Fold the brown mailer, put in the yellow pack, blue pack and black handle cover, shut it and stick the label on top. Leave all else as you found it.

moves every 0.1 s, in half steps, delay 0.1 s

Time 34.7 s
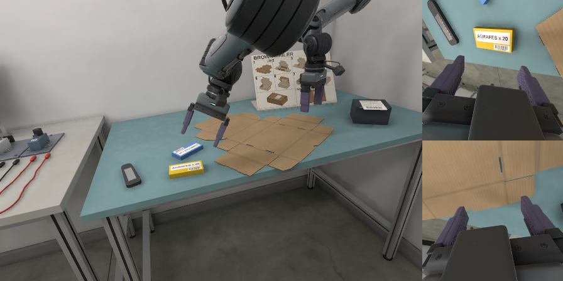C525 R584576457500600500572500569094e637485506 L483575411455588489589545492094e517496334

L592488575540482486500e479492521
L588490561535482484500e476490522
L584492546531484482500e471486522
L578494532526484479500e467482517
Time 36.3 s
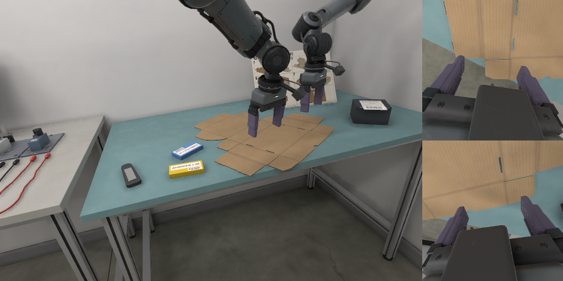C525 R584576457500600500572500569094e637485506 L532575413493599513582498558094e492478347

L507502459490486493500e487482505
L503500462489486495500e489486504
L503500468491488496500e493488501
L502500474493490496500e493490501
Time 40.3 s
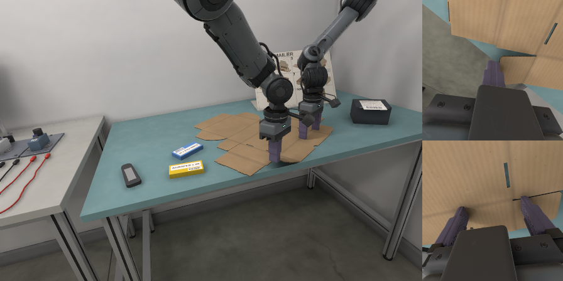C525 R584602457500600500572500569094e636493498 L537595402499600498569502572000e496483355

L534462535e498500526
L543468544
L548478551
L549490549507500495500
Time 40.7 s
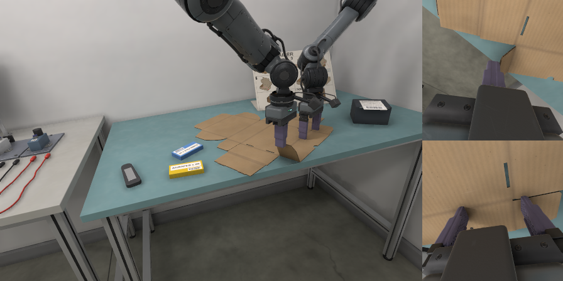C525 R584602457500600500572500569094e636493498 L545586410500600499569501572000e496483360

L545498545509500491500
L542516541512500488500e513512515
L539530539513500487500
L530544530512500488500
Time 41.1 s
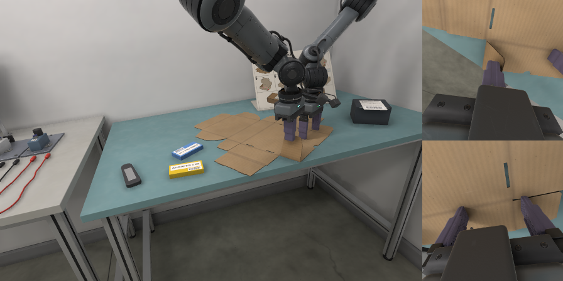C525 R584602457500600500572500569094e636493498 L554588420507600506569491572000e499487365

L524554523511500492500
L515554514507500495500
L506540505
L497488496496500503500e495494506
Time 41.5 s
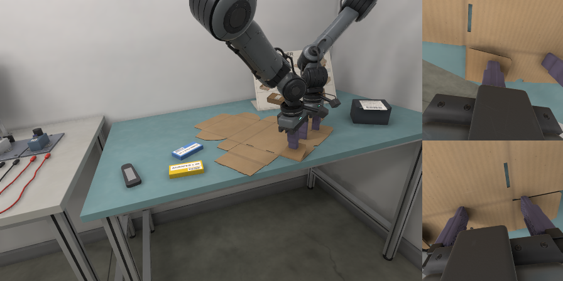C525 R584602457500600500572500569094e636493498 L559599424512598512568483571000e504491367

L492434489493500505540e477478502
L487414489494500508540e474476498
L488422483492500507540e480480499
L483450476492500507540e487486500
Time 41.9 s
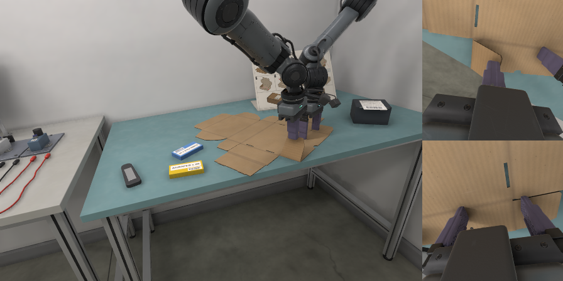C525 R584602457500600500572500569094e636493498 L557586423508599508569488572000e501489367

L478476469491500509540
L476488463488500510536
L477490466489500508500
L486494479495500506500
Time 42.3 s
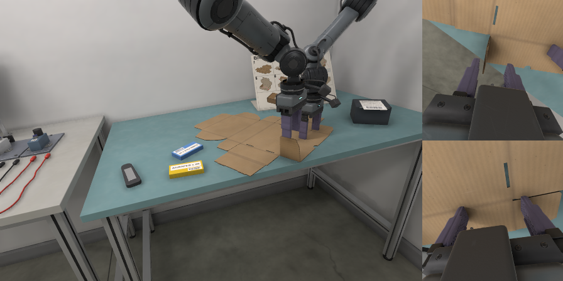C525 R584602457500600500572500569094e636493498 L553581416502600501569498572051e499486366

hold
hold
hold
hold
hold
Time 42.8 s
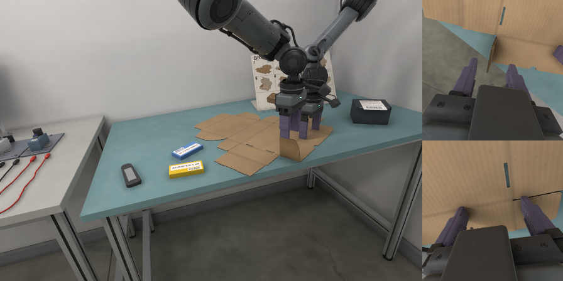C525 R584602457500600500572500569094e636493498 L552580414500600500569500572052e498486366

L499500497
L500500496
hold
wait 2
R504474500 L500530500
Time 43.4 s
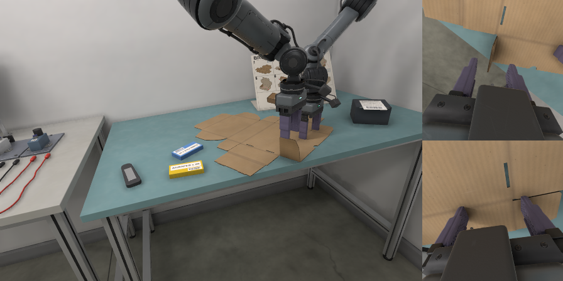C525 R584602457500600500572500569094e636493498 L552580414500600500569500572052e498486366

R504430502e514480527 L502558501500500500460
R497408510e510470534 L505568503500500500460
R494416521e505470529 L503562504500500500460
R490434538e504470529 L500538500
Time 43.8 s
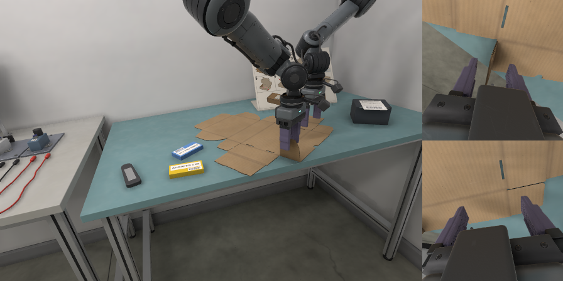C525 R585588458499600500572500569094e638489502 L552592414500600499569500572052e501489366

R484452555e504470529 L500512500500500500460
R478472576e504470529 L499500502500500500465
R475486590e503470526
R474492598e502470523
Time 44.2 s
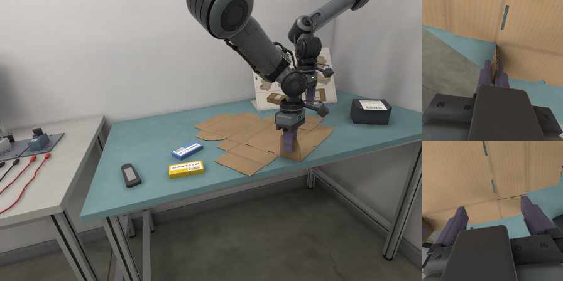C525 R581579472500600500572500569094e639483509 L552595414500600499569500572007e503490367

R472494598e499472520
R472494598e496474518
R472494598e490476515
R472494598e485478513
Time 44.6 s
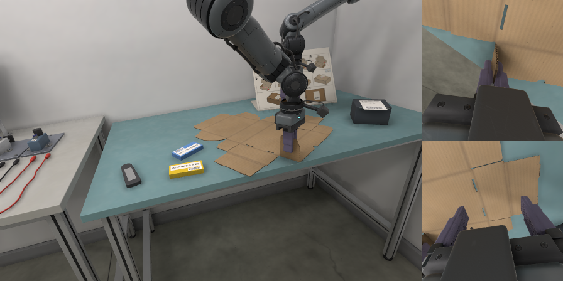C525 R575577494500600500572500569094e639476513 L552595414500600499569500572006e503490367

R473494596e482480509
R473494596e476480508
R475494590e471482504
R485496557e481490502
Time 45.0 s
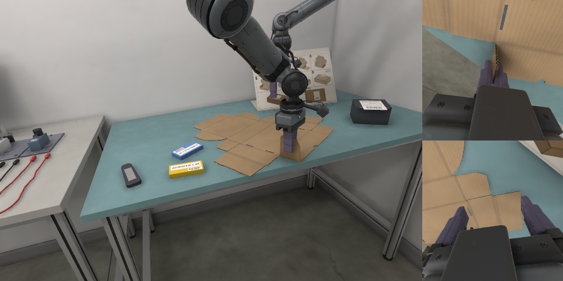C525 R569576515500600500572500569094e634472516 L552595414500600499569500572006e503490367

Re493496501
hold
hold
L494502504500502500500
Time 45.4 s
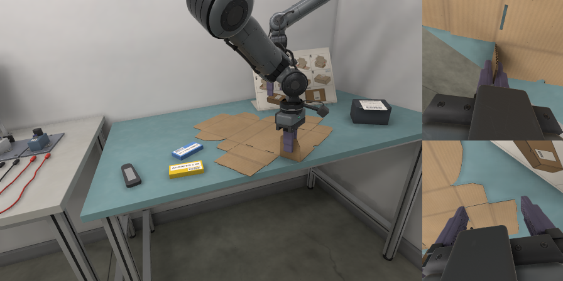C525 R568575520500600500572500569094e632470516 L552595414500600499569500572006e503490367

L489500508
L482500513500502500500
L478500518500502500500
L474500521500504500500e491490513
